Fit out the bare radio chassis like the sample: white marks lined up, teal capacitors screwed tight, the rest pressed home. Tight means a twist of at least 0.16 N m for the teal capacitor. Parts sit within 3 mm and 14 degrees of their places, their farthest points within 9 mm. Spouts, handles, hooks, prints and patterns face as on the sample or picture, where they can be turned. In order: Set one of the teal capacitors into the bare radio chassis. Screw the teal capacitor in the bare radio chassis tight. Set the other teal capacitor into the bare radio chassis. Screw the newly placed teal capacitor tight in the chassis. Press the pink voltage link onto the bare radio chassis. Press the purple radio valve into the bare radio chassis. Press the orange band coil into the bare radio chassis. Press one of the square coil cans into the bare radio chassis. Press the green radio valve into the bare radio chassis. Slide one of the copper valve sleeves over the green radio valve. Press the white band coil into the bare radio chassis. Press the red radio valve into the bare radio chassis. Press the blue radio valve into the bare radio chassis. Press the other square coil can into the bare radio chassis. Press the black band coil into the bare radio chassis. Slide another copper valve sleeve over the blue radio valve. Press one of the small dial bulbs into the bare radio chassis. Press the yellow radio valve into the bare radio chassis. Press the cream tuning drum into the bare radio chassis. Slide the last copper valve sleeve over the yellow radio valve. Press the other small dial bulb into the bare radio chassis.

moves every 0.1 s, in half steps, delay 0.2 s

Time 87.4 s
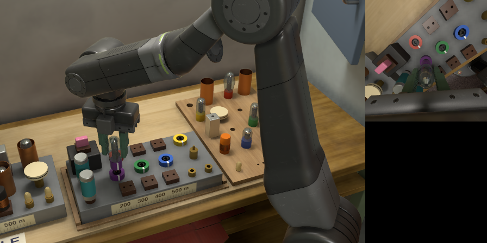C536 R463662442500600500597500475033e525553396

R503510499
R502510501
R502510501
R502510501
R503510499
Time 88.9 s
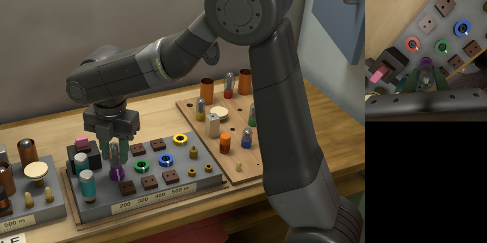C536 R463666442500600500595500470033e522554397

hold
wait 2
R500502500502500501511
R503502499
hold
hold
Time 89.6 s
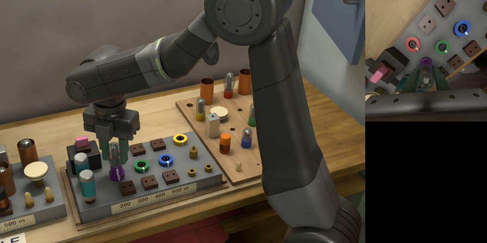C536 R463666442500600500595500470033e523554397

R502498501
R502482501
R503462499
R504434499
R510412503502502501500
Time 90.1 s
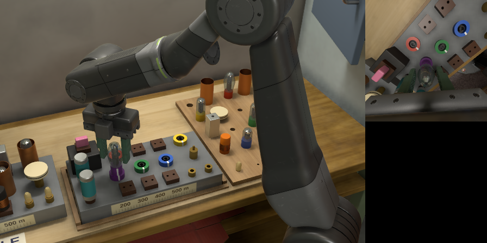C536 R463664442500600500595500470044e524554396

R535422517505506497500
R567452533508508496500
R589490544512512495500
R597516547514514496500
R597530547514514494500
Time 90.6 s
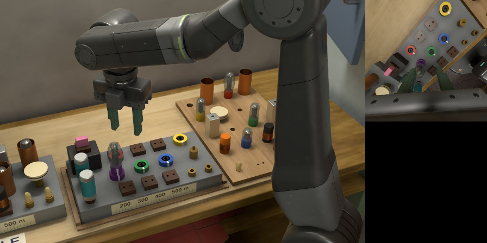C536 R473648447502600505594500465044e535550392

R597534547515516492500
R595536546515516492500
R597536547515516492500
R596534548513516491500
R594534548513516491500
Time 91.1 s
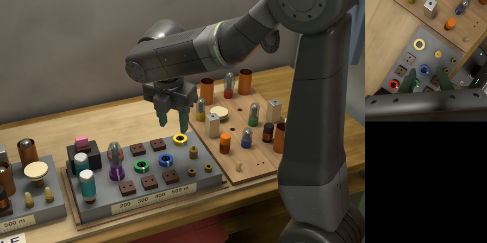C536 R498656460509598517588500452044e543548392

R592536547513514491500
R591536545513512491500
R575534536509510492500
R553532525506506495500
R527524515505504497500
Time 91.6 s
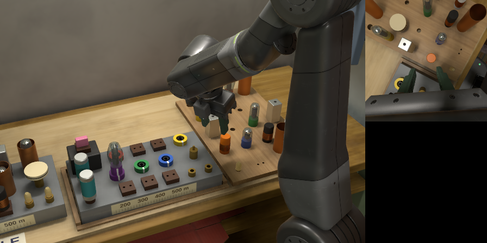C536 R523666472518595526581500441044e545548397

R511510505
hold
hold
hold
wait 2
R498500499
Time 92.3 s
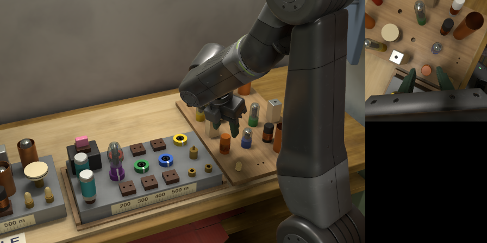C536 R528670475521594527579500439044e544549401

hold
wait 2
R501520498
R501538498
R501544498
R501538498500500500460
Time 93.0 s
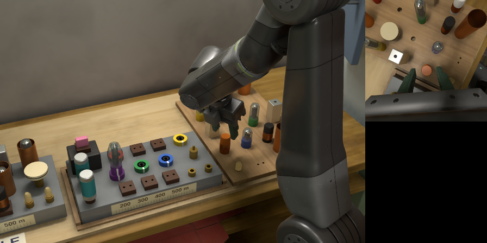C536 R528673475521594527579500439044e543550402

R501522498500500500460
R502508501500500500460
R503502499500500500469
hold
hold
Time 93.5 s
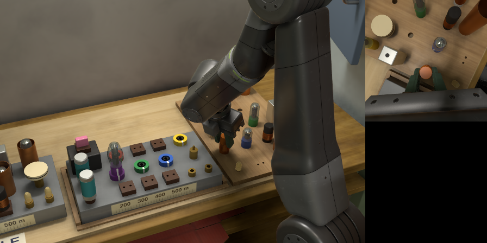C536 R528679475521594527579500439025e539552408

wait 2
R501486498
R501466498
R497438497
R488418490
R470414474
R448422459
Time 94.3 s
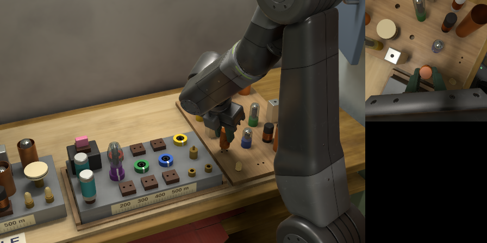C536 R527672475521594527579500439025e542550403

R429444445
R419466437
R414484434
R412494433
R410498432
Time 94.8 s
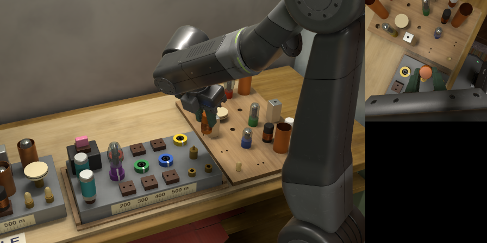C536 R513655463521594528579500439025e548547390

R410502431
R410504431
R412508431
R414516434
R419526437
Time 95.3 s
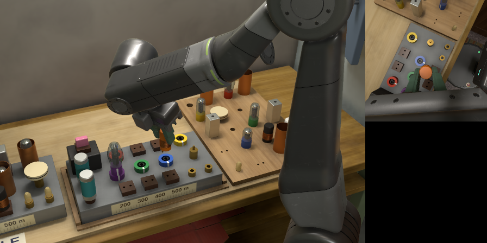C536 R489654445521594528579500439025e540548387

R439540454
R465550472
R485538489
R497520497
hold
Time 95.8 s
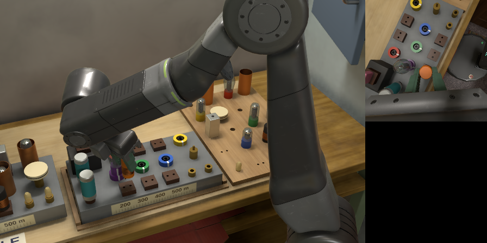C536 R471662431521594528579500439025e526552386

hold
hold
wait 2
R504498501
hold
R504500501
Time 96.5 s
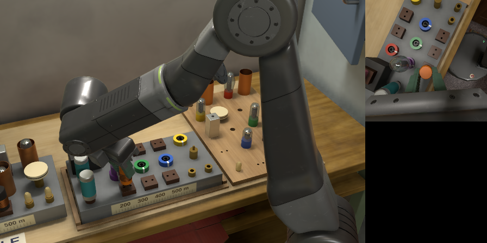C536 R470664431521594527579500439025e524553386

hold
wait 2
R502500501
R502502501500502500500
R503506499
R503510499
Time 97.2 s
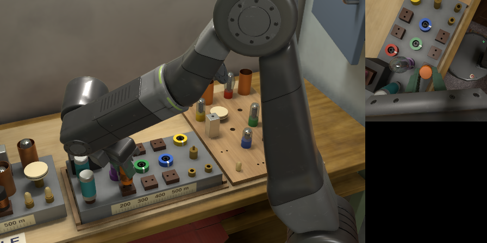C536 R470665431521594527579500439025e524553386

R502512501
R502510501
R502510501
R502510501
R502510501
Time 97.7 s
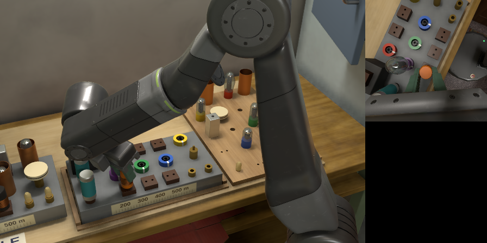C536 R470668431521594527579500438025e522553387

R502512501
R502516501
R502520501
R502526501
R502530501
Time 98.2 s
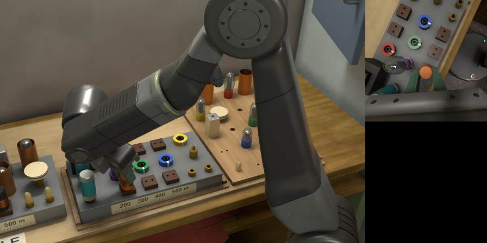C536 R470669431522594527579500438025e521554387

R499500502500500500500
hold
hold
hold
hold
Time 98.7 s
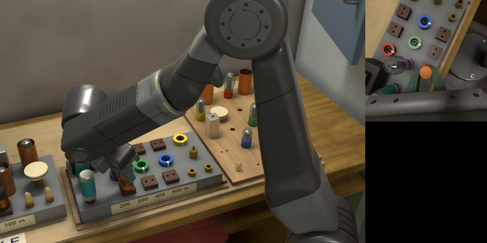C536 R470669431522594527579500438025e521554387

hold
R502500501499500502511
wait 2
R502500501
hold
R502486501
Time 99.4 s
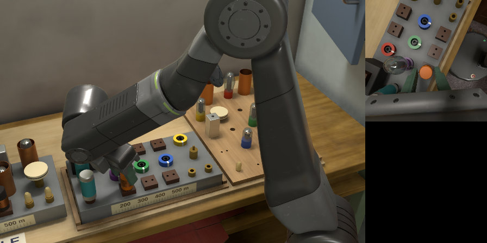C536 R470669431521594527579500438036e521554387

R504466501
R515444511499496502500
R534430527497490501500
R553436544495486503500
R568460557495482503511
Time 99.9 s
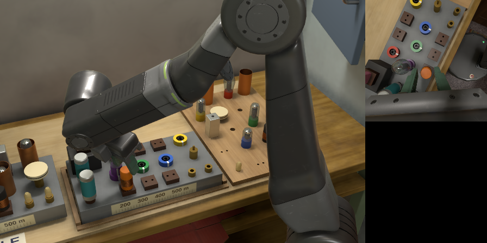C536 R471662432520594527580500439036e526552386

R579484564495478503500
R580498567494476505500
R582508567492474504500
R580512567493474502500
R578514566493474502500
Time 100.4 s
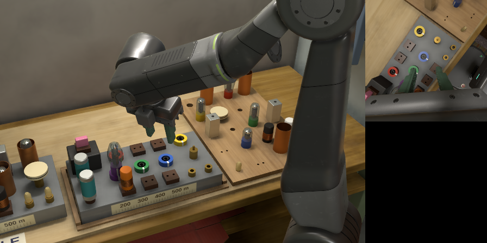C536 R491653449511596525590501457047e544547387

R578514566491472501500
R579514568491470501500
R579516568491470501500
R580516567491472501500
R578514566492472500500
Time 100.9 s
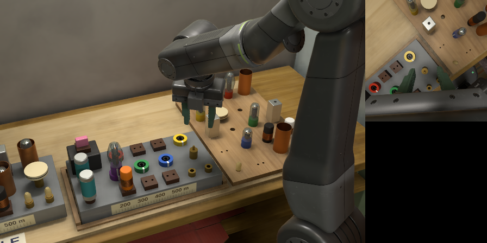C536 R513657467503598518598500482047e550547390

R578514566492470500500
R578516566492470500500
R579516568492472498500
R580514567492474498500
R580514567492474498500
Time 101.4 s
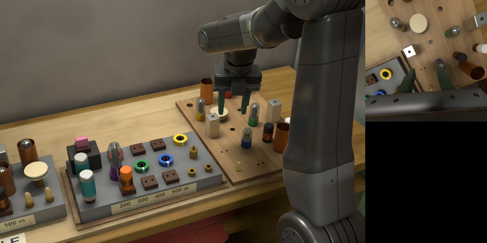C536 R532661483498599511600501506047e550549403

R580514567492474498500
R578514566493478496500
R577514563495480496500
R567512554497484497500
R552508541497488497500
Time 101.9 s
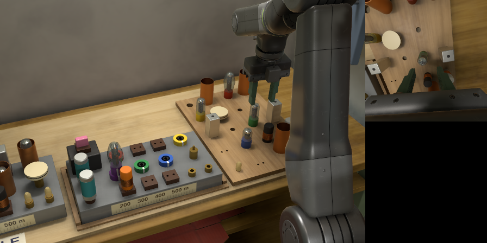C536 R555665503499600502595500531047e553555422

R532504525499492497500
hold
R501498498
R499498497
hold
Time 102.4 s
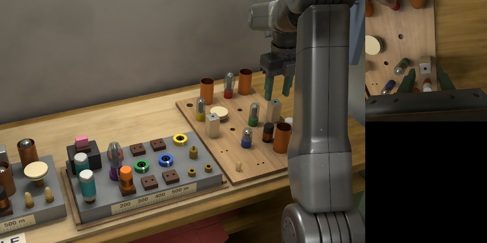C536 R565667511500600500592500539047e556560433

hold
R499498497
R495498494
hold
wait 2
R501518498
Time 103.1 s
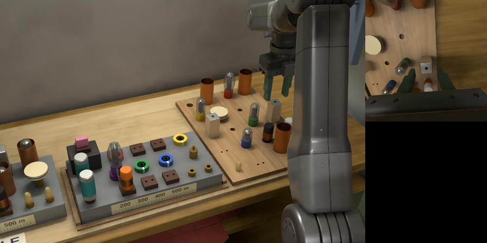C536 R565667511500600500592500539047e556560432

R501538498
R501546498
R499538497500500500460
R499524497500500500460
R499508497500500500460
R501500498502500501460
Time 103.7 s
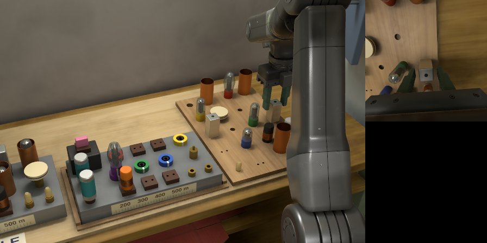C536 R565675511500600500592500539047e556563437

R501498498502500501490
R501498498500500500490
R499498497500500500490
hold
hold
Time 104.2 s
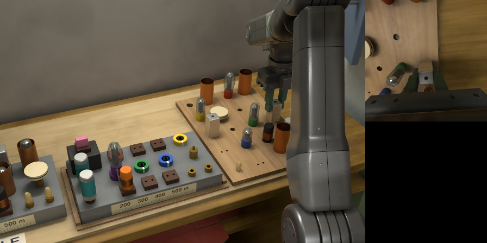C536 R565677511500600500592500539029e556563437

hold
R501498498
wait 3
R499482497
R499462497
R501436498
R499418497
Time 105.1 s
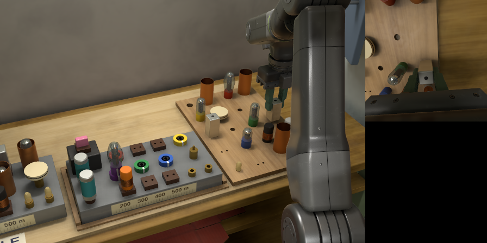C536 R565676511500600500592500539029e556563437

R486402491
R468402482
R443420468
R421446457
R407472450
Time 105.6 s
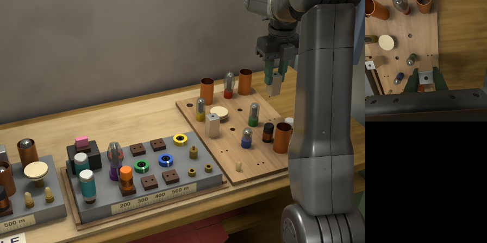C536 R560652509500600500592500538029e556556425

R403490449
R401502448
R401508448
R401510448
R403512449
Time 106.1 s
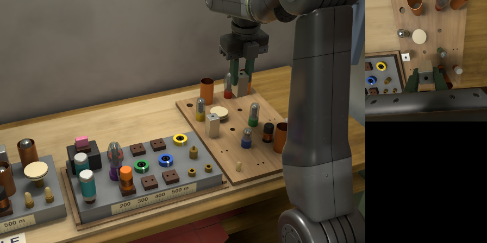C536 R534648496500600500592499539029e550552413

R403512449
R401510448
R401510448
R403510449
R403510449
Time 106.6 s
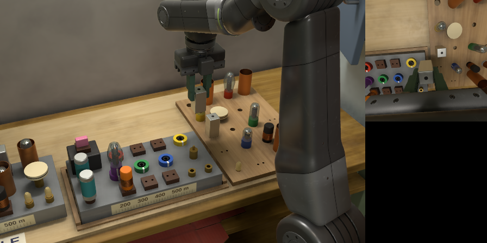C536 R510651484501600500592499538029e542551407

R403510449
R403516449
R408522453
R431534464
R458542479
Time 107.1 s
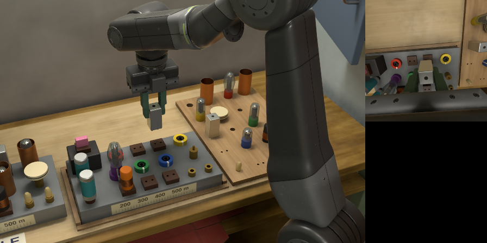C536 R481655469501600500592499539029e533553404

R482532490
R497514497
R503504499
hold
hold
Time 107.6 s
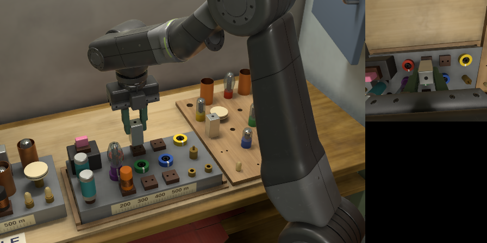C536 R473662465500600500592500539029e525555405

hold
hold
hold
R506498500
hold
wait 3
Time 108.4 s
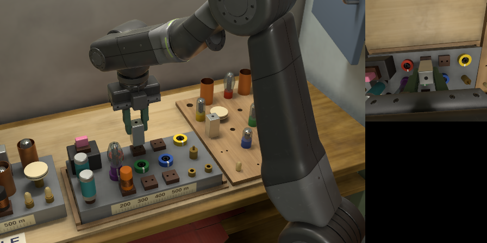C536 R473662465500600500592500539029e525555406

R502500501500502500500
R500504500
R500508500
R503510499
R503510499
R503508499
R503508499
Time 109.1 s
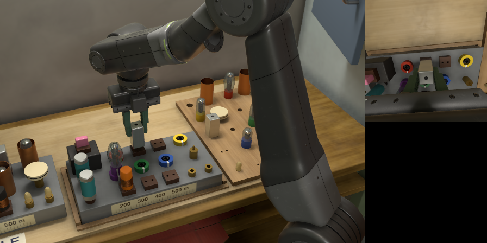C536 R473665465500600500593500538029e525556406

R503510499
R503510499
R503510499
R503516499
R503520499
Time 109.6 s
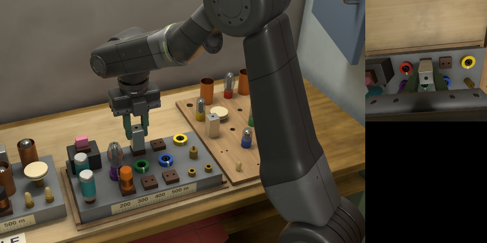C536 R473667465500600500593500538029e524556407

R503524499
R503528499
R503534499
R503538499
R499500502500500500500
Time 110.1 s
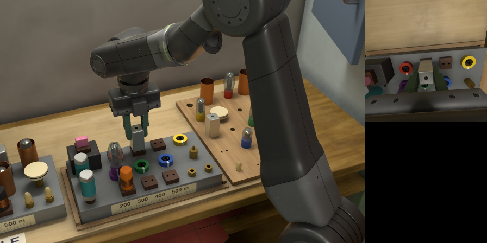C536 R473667465500600500593500538029e523557408

R500500500
hold
hold
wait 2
R503502499500502500511
hold
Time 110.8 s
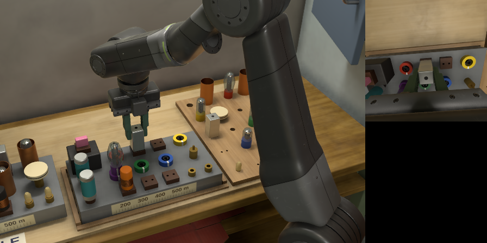C536 R473667465500600499593500538029e523557407

hold
R503502499
R503496499502500501500
R503478499
R503454499
